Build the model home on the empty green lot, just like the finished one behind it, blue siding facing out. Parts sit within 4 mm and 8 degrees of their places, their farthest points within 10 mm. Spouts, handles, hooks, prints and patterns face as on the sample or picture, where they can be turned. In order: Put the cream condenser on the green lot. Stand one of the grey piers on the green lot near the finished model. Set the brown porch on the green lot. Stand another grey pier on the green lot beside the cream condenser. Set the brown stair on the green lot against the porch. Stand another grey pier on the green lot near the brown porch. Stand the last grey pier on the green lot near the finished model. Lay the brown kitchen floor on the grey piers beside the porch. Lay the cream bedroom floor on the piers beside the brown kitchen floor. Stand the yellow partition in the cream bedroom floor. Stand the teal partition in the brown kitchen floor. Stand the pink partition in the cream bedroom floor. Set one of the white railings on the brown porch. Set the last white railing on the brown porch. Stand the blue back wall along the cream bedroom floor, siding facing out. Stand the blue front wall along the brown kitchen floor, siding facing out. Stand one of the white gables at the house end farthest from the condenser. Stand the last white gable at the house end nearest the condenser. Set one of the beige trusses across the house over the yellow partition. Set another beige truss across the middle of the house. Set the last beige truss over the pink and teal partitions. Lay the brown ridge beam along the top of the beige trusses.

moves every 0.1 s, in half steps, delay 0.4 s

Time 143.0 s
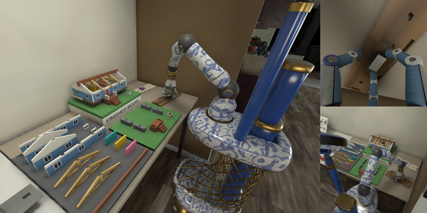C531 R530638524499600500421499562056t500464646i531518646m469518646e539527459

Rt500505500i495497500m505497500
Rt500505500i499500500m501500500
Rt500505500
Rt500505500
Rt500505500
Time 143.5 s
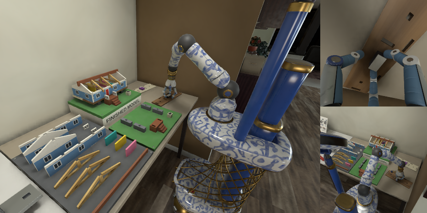C531 R530638524499600500421499562049t500468647i529517647m472516647e539527459

Rt500505500
Rt500505500
Rt500505500
Rt500505500
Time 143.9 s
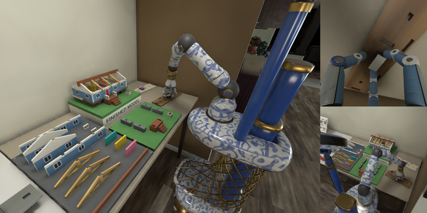C531 R530638524499600500421499562045t500474647i529516647m472516647e539527459

Rt500505500
Rt500505500
Rt500505500
Rt500505500
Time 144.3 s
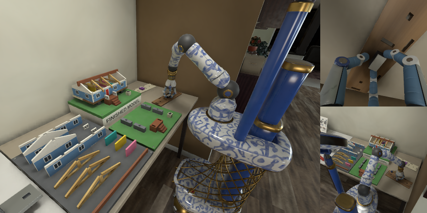C531 R530638524499600500421499562041t500481647i529516647m472516647e539527459

Rt500505500
Rt500505500
Rt500505500
Rt500501499i497499499m503499499
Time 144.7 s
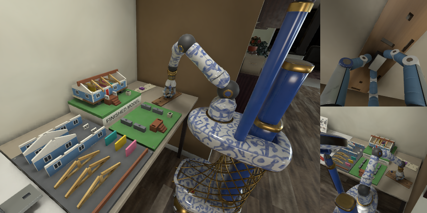C531 R530638524499600500421499562037t500487647i529516647m472516647e539527459

Rt500505497i490494497m510494497
Rt500510494i484490494m516490494
Rt500513492i480488492m520489492
Ri481490492
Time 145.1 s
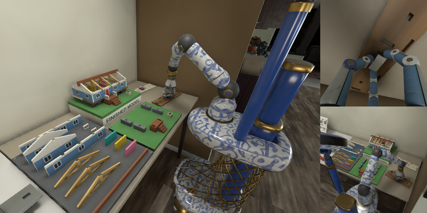C531 R530638524499600500421499562033t500492647i528517647m472516647e539527459

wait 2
R500490500
R500482500
R500472500
R500468500
R500474500
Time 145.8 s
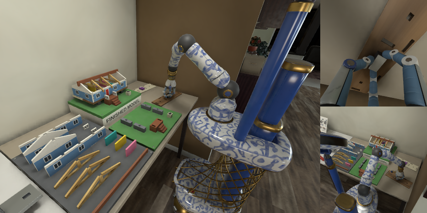C531 R530638524499600500421499562029t500493645i527515646m473514646e539527459

hold
hold
hold
R495482486500510500500
